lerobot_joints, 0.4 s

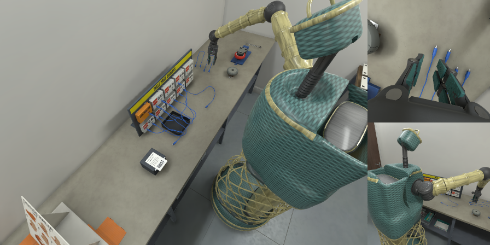R joints 114 41 25 74 -48 -55 -109, 841 -505 892, -4 4 -100, 90 43 -2, 34. Torso joints 710. Base. Camera 13 668 1912, 43 -41 -81, -72 -69 -4
{"j1.pos": 114.4, "j2.pos": 40.6, "j3.pos": 24.5, "j4.pos": 73.9, "j5.pos": -47.8, "j6.pos": -54.8, "j7.pos": -108.8, "grip.pos": 30, "t1.pos": 709.6, "forward.pos": 0.0, "left.pos": 0.0, "turn_left.pos": 0.0}

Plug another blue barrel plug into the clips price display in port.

{"j1.pos": 110.5, "j2.pos": 39.2, "j3.pos": 27.0, "j4.pos": 70.5, "j5.pos": -47.9, "j6.pos": -54.5, "j7.pos": -110.9, "grip.pos": 30, "t1.pos": 709.4, "forward.pos": 0.1, "left.pos": 0.0, "turn_left.pos": 0.0}
